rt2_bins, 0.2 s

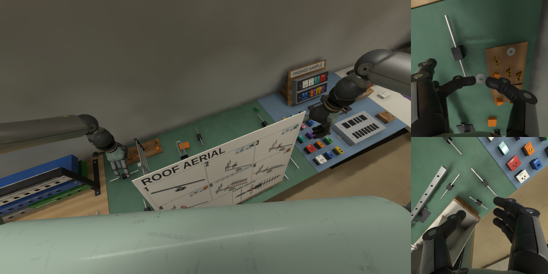R 468 -477 284, 0 0 -100, -35 -94 0, 52, tips 0 -35 144, 23 34 146, 0 34 146, -23 34 146. L 463 393 90, -2 0 -100, 100 9 -2, 16, tips 0 20 129, 23 -83 142, 0 -13 131, -23 -87 141. Base. Camera 123 -4 845, 52 -4 -85, -7 -100 0

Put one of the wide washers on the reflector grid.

0 128 128 128 128 128 128 150 128 128 128 128 128 128 128 128 128 128 128 128 97 129 149 128 129 129 254 128 128 128 128 128 128 128 128 128 128 128 128 128 128 128
